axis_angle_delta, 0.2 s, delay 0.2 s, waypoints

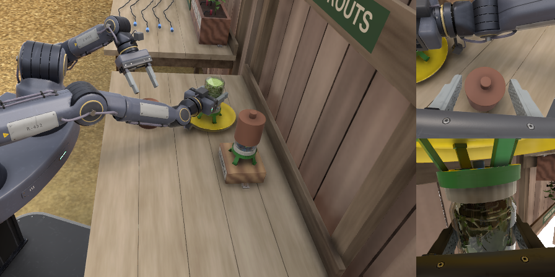R 530 493 109, 36 93 -2, -93 36 0, 70. L 308 372 136, 63 -42 -66, -55 -83 0, 67. Camera 694 -566 764, -12 76 -63, 96 25 12

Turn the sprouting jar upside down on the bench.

right position: 0.0 0.0 -0.4; rotation: 1.00 -0.05 0.00 0.1; gripper: 8.6
left position: -0.1 0.1 0.0
